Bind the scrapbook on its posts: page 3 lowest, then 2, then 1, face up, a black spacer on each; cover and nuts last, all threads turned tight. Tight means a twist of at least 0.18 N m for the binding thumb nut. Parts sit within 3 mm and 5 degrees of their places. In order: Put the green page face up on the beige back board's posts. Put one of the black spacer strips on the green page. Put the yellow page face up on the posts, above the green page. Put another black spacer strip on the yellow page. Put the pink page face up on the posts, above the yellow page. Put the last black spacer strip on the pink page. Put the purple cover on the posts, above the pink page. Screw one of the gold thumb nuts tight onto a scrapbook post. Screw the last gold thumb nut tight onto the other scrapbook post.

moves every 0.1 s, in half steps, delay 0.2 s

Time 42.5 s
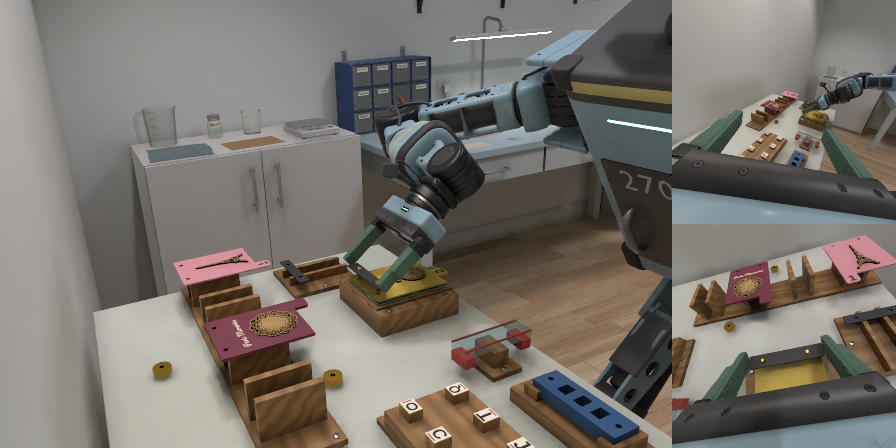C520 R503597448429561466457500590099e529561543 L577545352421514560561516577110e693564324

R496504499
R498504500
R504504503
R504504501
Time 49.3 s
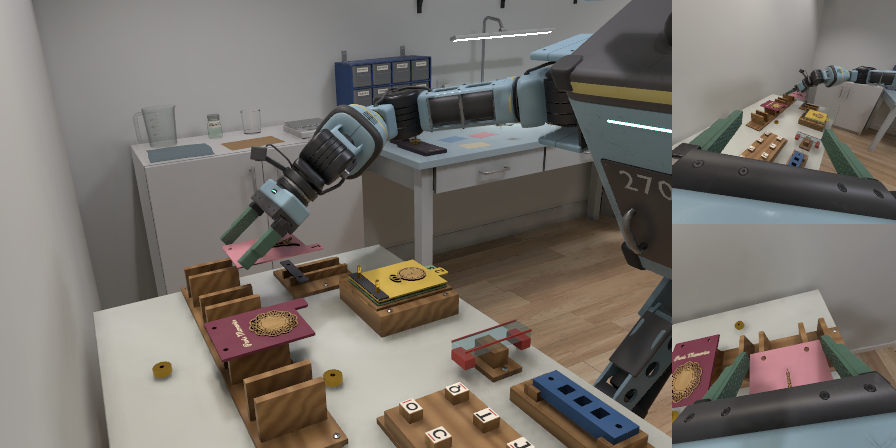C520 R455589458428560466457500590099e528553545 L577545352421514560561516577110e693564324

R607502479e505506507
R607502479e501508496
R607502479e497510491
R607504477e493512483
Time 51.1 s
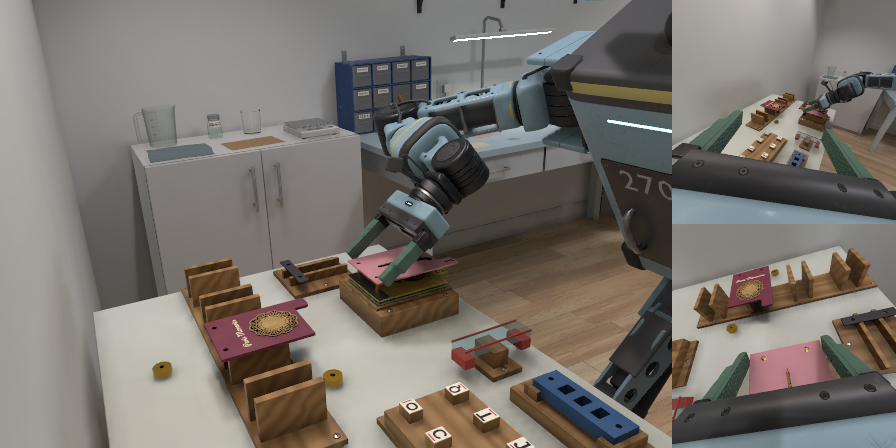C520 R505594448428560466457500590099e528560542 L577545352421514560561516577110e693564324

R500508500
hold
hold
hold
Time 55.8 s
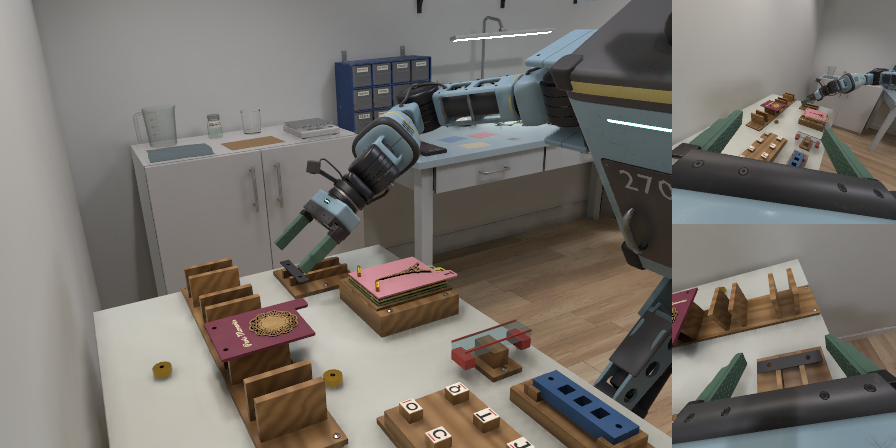C520 R472602478428560466457500590110e543554566 L577545352421514560561516577110e693563324

R500516500
hold
hold
R500500500500500500460
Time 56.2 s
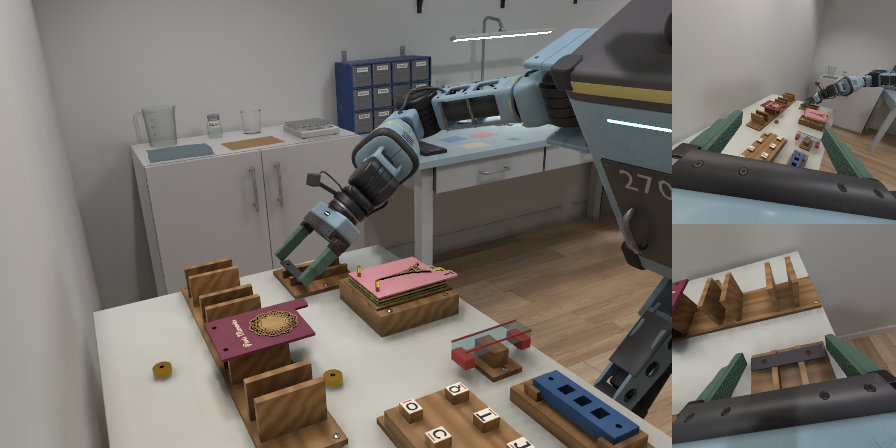C520 R472607478428560466457500590110e542556565 L577545352421514560561516577110e693563324

R500500500500500500460
R500500500500500500460
R500500500500500500490
R500500500500500500490
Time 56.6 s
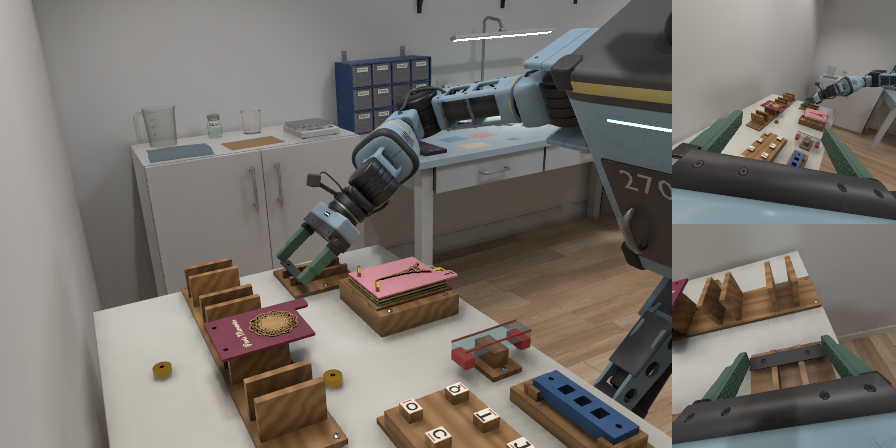C520 R472607478428560466457500590099e542556565 L577545352421514560561516577110e693563324

R500500500500500500490
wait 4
R500482500
R500462500
R502436498e501474506
R508422491e499468506
R529432470
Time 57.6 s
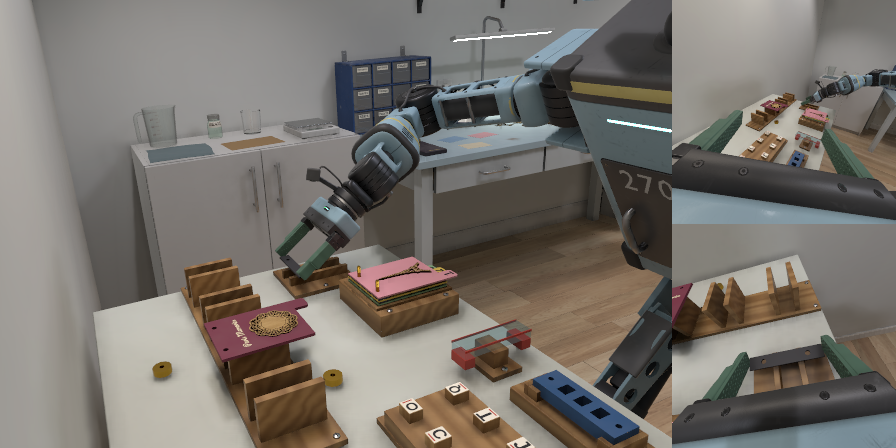C520 R472603478428560466457500590099e542555566 L577545352421514560561516577110e693563324

R556458446
R570482431
R575494427
R577500426e461514445
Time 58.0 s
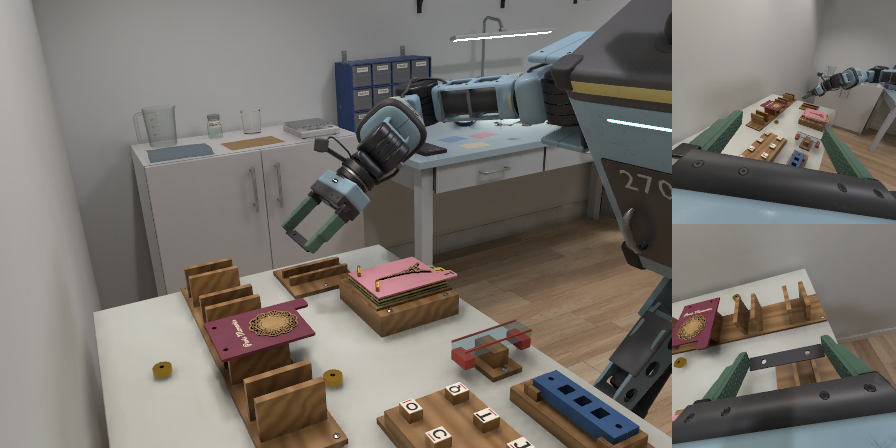C520 R478590472428560466457500590099e540551564 L577545352421514560561516577110e693563324

R575502427
R570502433
R560508443
R539518462
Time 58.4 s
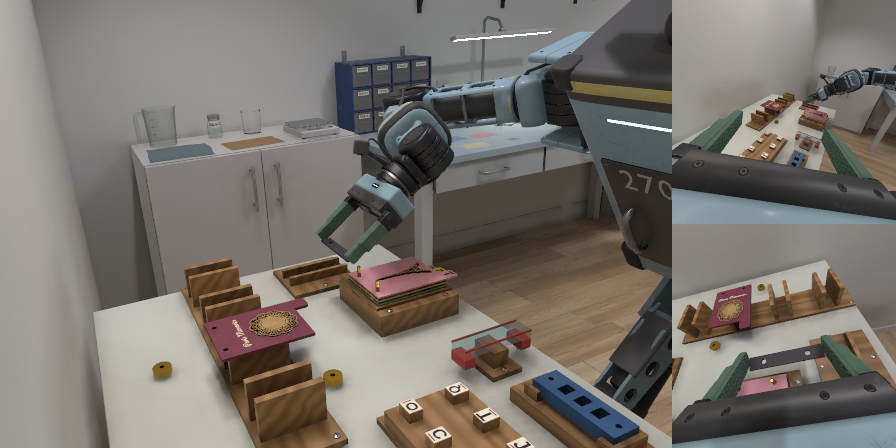C520 R494589457427560466457500590099e532554553 L577545352421514560561516577110e693563324

R519528481
R507520495
hold
hold
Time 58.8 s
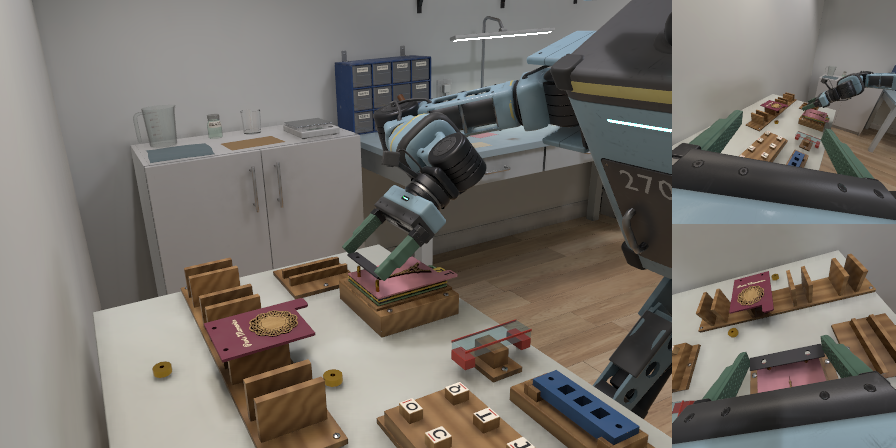C520 R503593448428560466457500590099e528560543 L577545351421514560561516577110e693563324

hold
hold
R498504498e498496502
R498506498e498496498
R498506498
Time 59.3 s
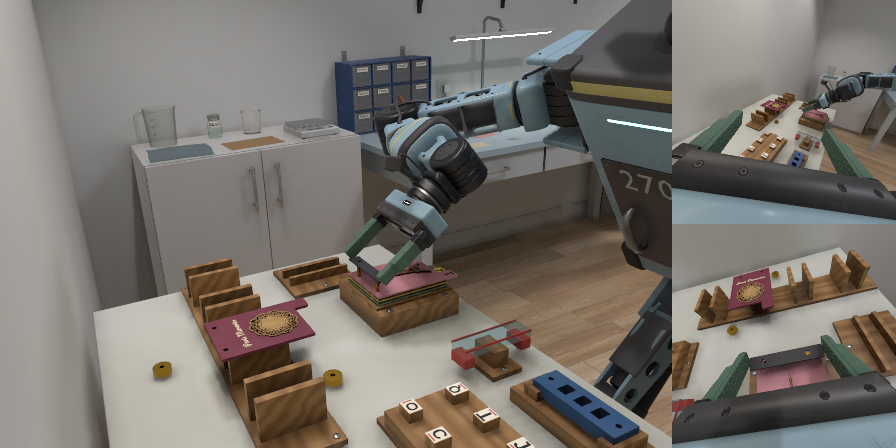C520 R504594448428560466457500590099e529560543 L577545352421514560561516577110e693563324

R500506500
R502508500
R500508500
R500508500
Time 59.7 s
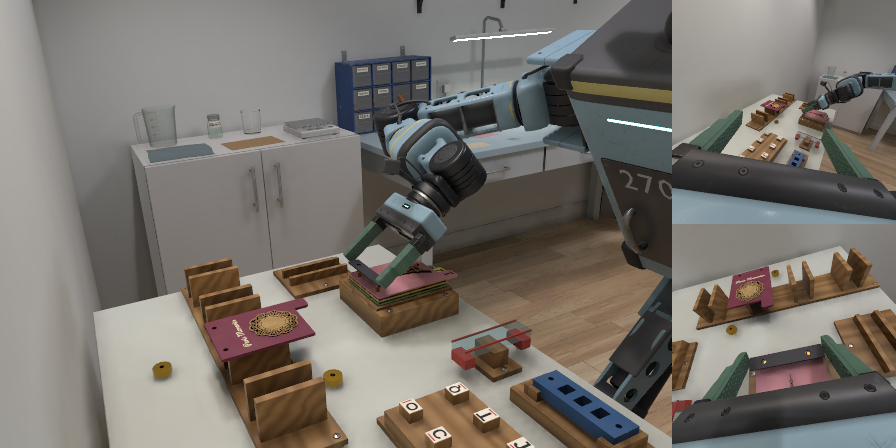C520 R503595448428560466457500590099e528560542 L577545352421514560561516577110e693563324

hold
hold
R500504500
R500508498
R502508500
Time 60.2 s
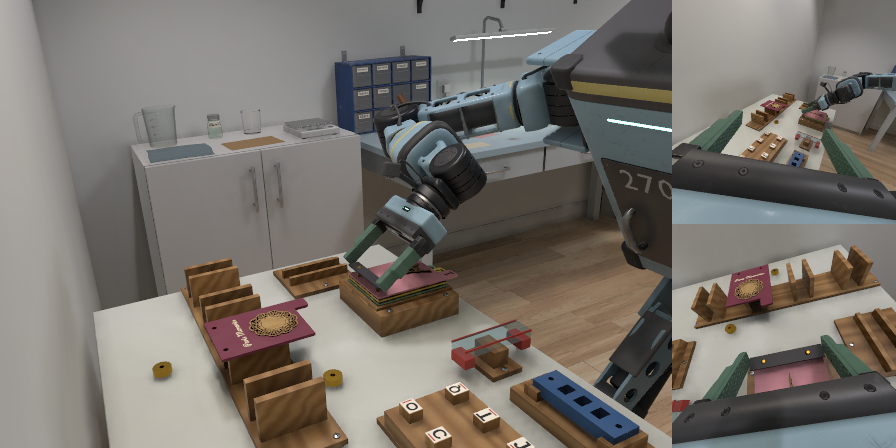C520 R503596448428560466457500590099e529561542 L577545352421514560561516577110e693563324

R504508501
R500508500
R496506497
R498506500
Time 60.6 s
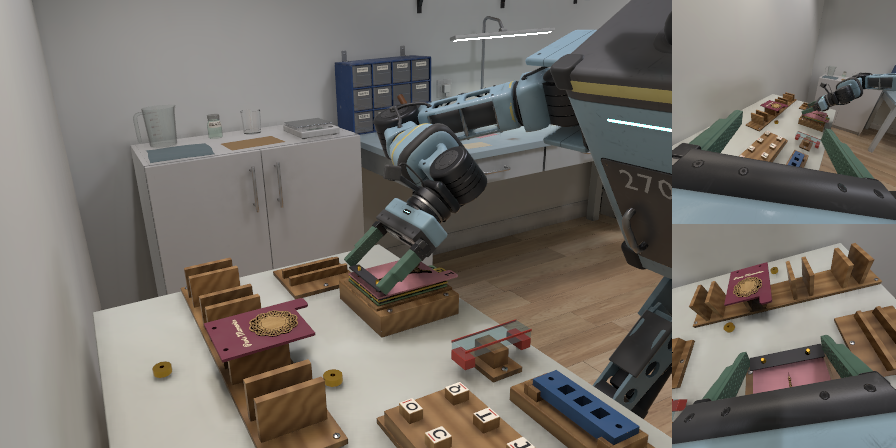C520 R504598448427560466457500590099e529561542 L577545352421514560561516577110e693563324

R502508500
R500510500
hold
R498512500
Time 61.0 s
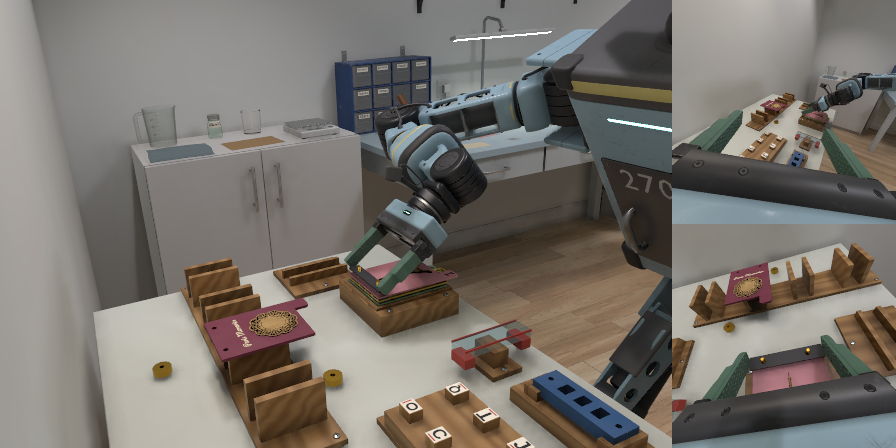C520 R504598448427559466457500590099e529562542 L577545352421514560561516577110e693563324

hold
hold
R498504498
R498496498
hold
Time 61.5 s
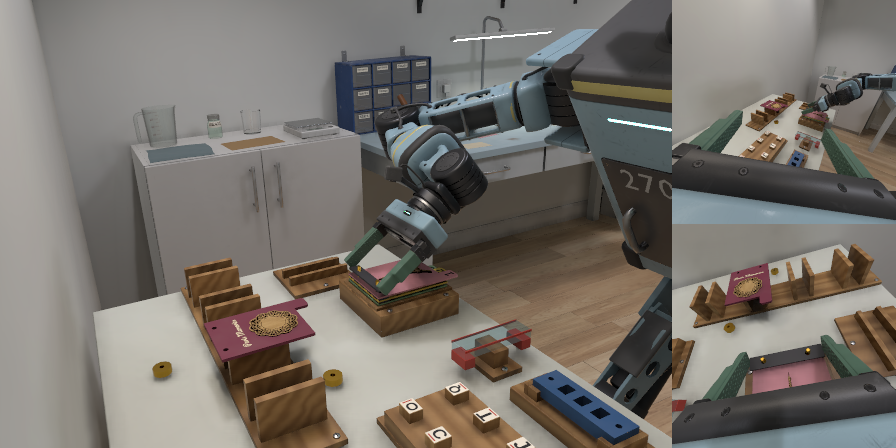C520 R504598448427559465457500590099e529562542 L577545352421514560561516577110e693563324

R498498498
R498502500
R498502502
R500504500
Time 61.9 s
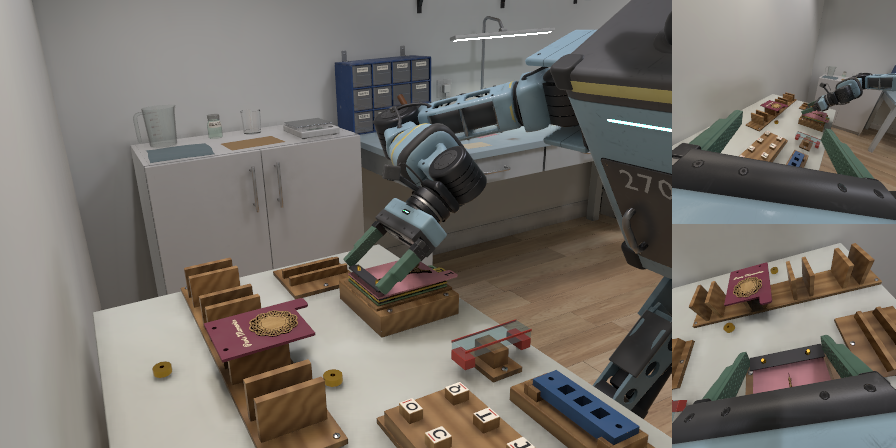C520 R503597448428560466457500590099e529562542 L577545352421514560561516577110e693563324

R503502496
hold
R502502500
R500502500
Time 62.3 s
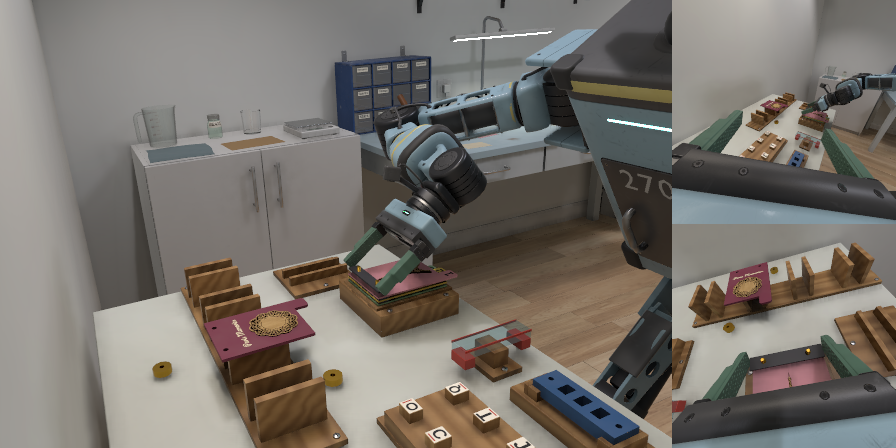C520 R503598448427560466458500591099e529562542 L577545352421514560561516577110e693563324

R496504497
R496504499
R498504502
R500504500
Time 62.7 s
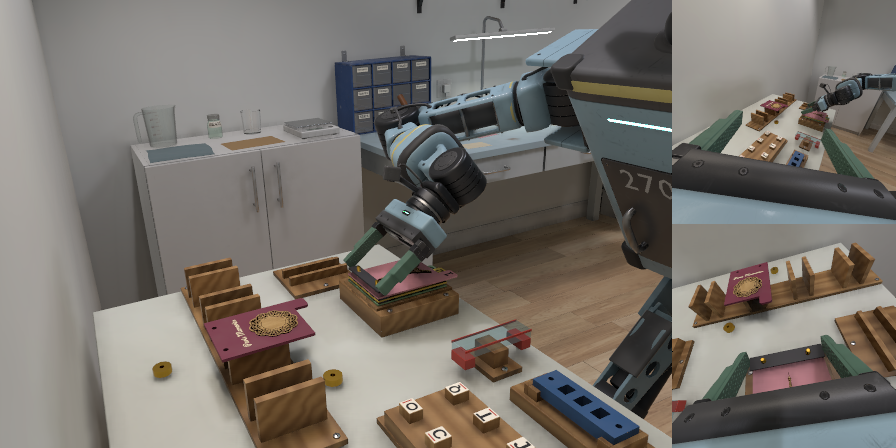C520 R503598448428560466457500590099e529562542 L577545352421514560561516577110e693563324

R500506498
R500508498
R500510500
hold
R500512500
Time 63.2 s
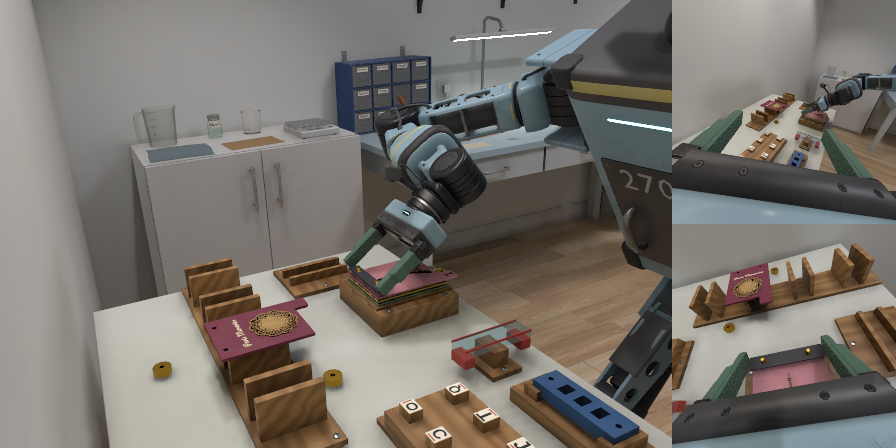C520 R503598448427559466457500590099e529562542 L577545352421514560561516577110e693563324

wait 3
R498504500
R498496498e494488497
hold
R498498498
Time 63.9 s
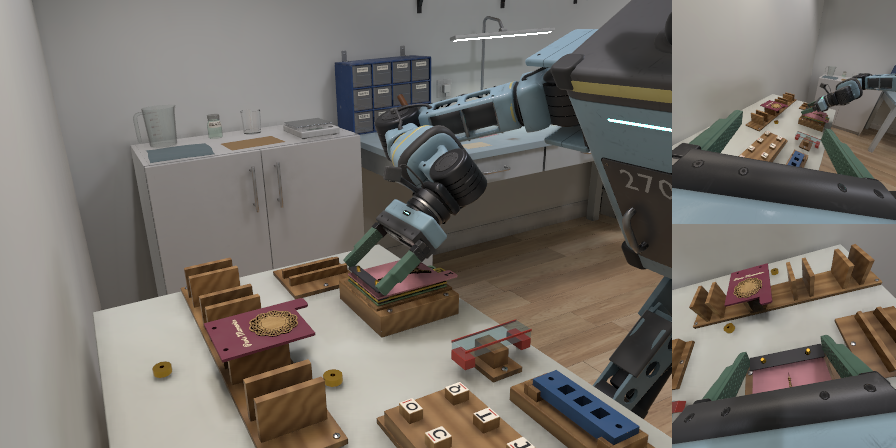C520 R503598448427559466457500590099e529562542 L577545352421514560561516577110e693563324

R498500500
R498502502
R498502498
R501502496
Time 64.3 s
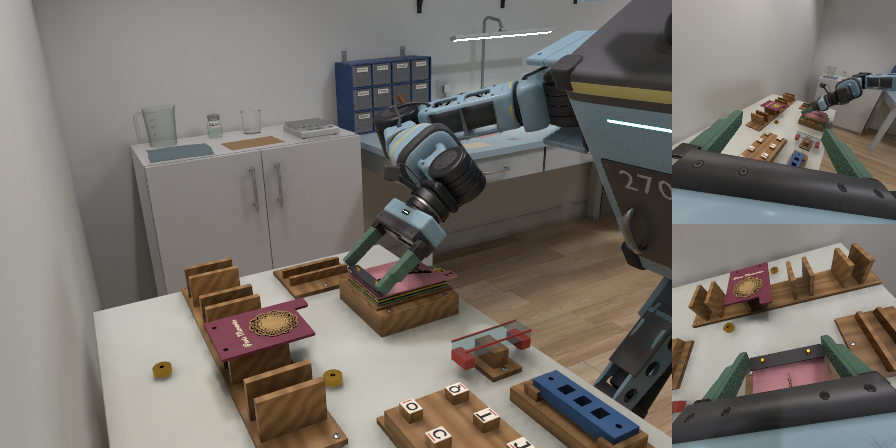C520 R503597448428560466457500590099e528561542 L577545352421514560561516577110e693564324

R503502496
R502502500
R500502498
R496504497
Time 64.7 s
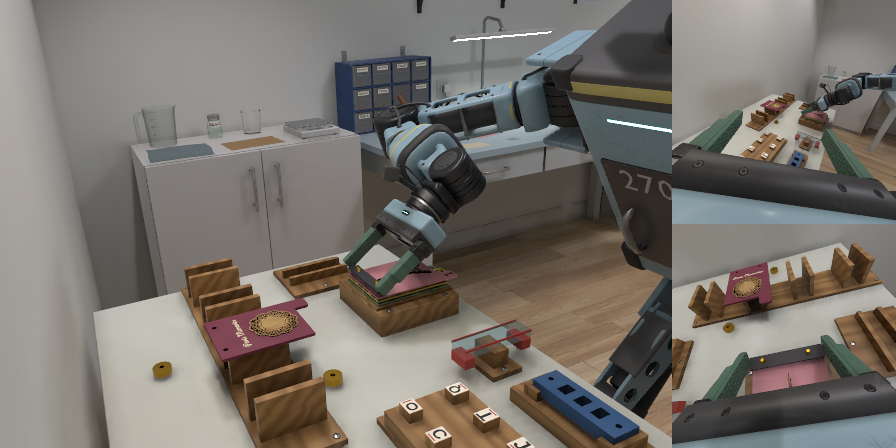C520 R503598448427560466458500591099e528561542 L577545352421514560561516577110e693563324

R496504499
R498504502
R498504500
R500506498
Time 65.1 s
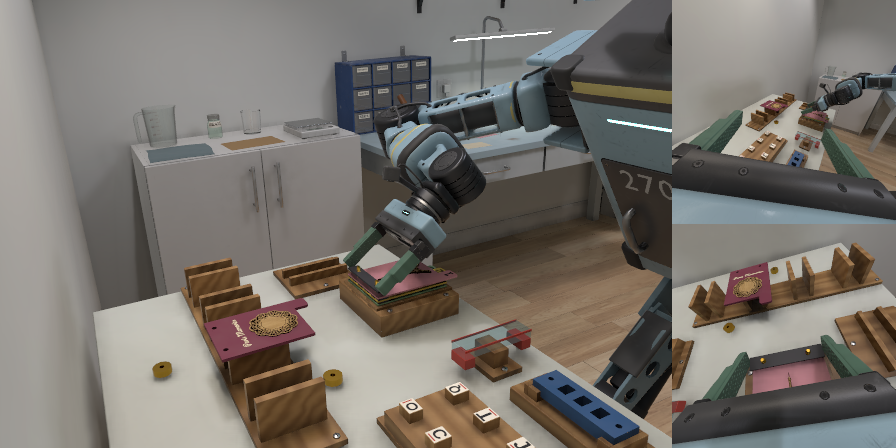C520 R503598448428560466457500590099e529561542 L577545352421514560561516577110e693563324

R498508498
R498510498
hold
R498512500
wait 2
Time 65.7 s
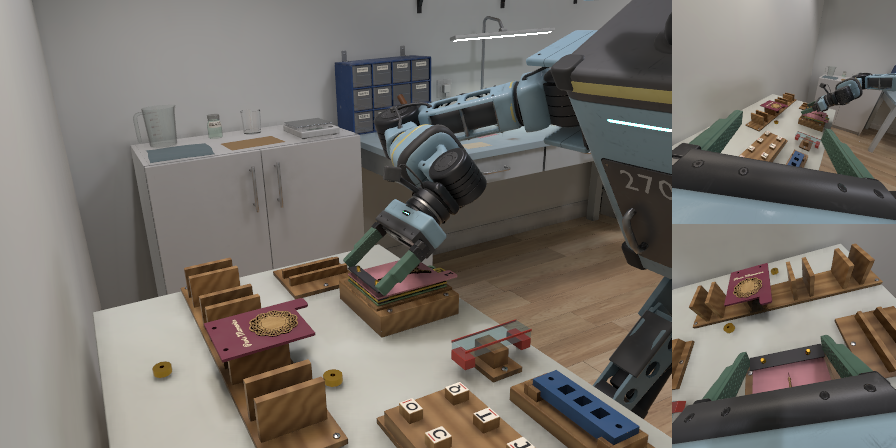C520 R503598448427559466457500590099e529562542 L577545352421514560561516577110e693563324

hold
R498504498
R498496498
hold
R500498498
R498500500
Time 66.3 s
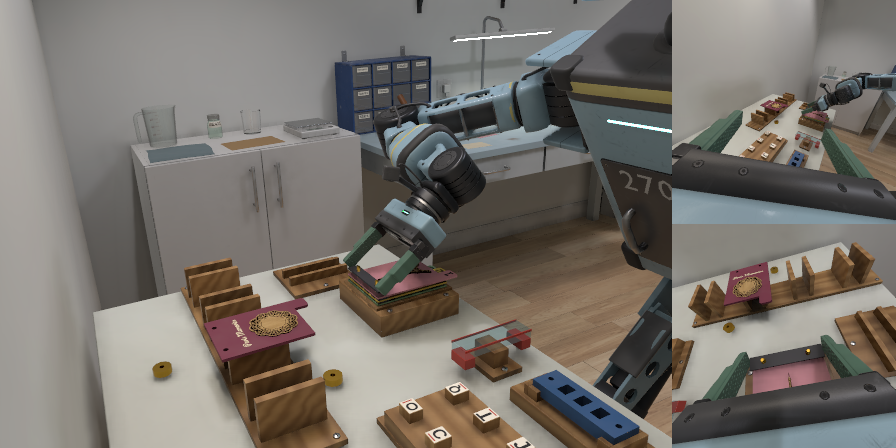C520 R503597448428560466457500590099e529561542 L577545352421514560561516577110e693564324

R498502502
R500502498
R501504496
R503502496
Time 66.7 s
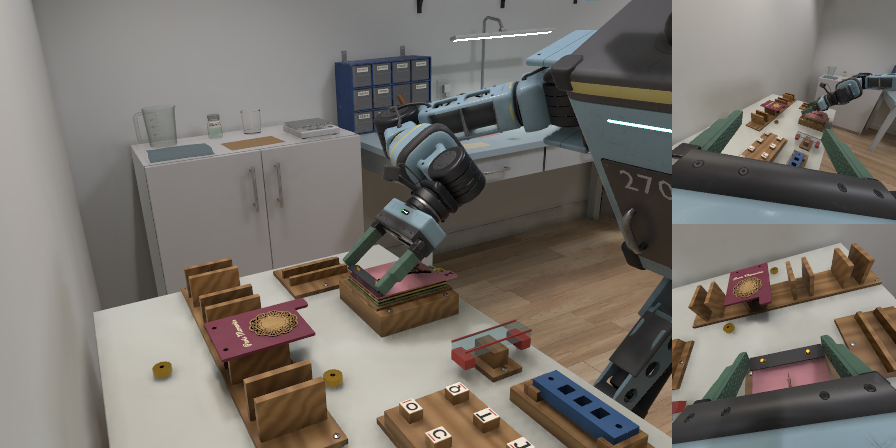C520 R503597448428560466457500590099e529561542 L577545352421514560561516577110e693564324

R502502500
R498502500
R496504497
R496504499
R498504502
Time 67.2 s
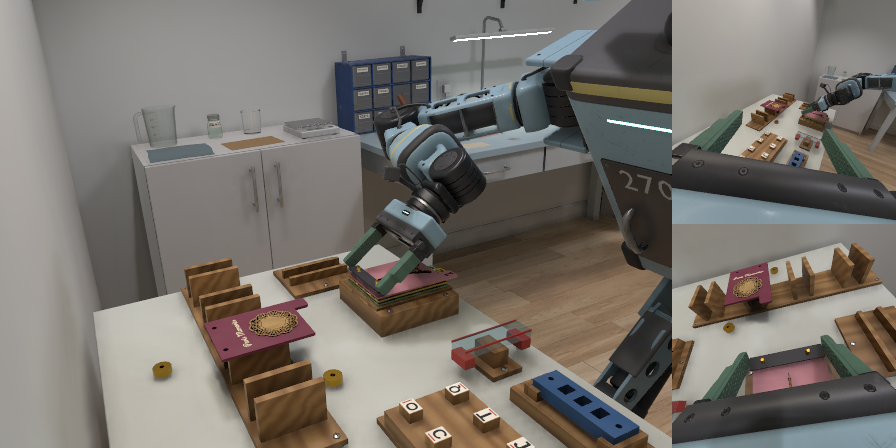C520 R503598448428560466457500590099e529562542 L577545352421514560561516577110e693563324

R498504500
R500506498
R500508498
R500510498
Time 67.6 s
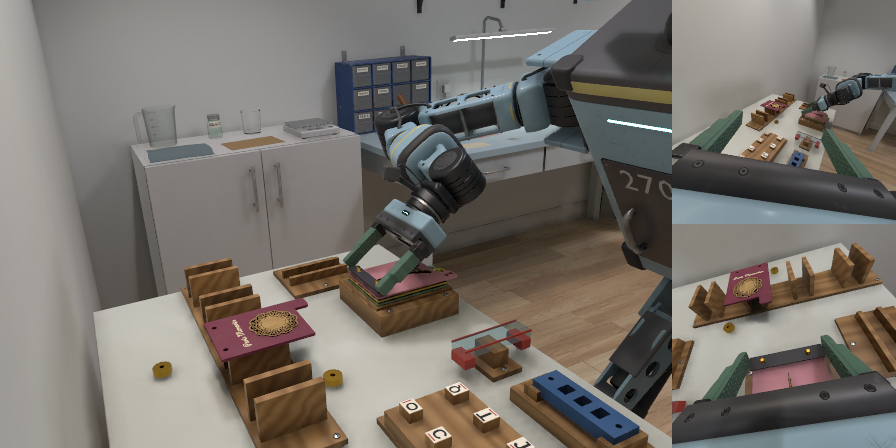C520 R503598448428560466457500590099e529562542 L577545351421514560561516577110e693563324

hold
R498512500
hold
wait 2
R500506498
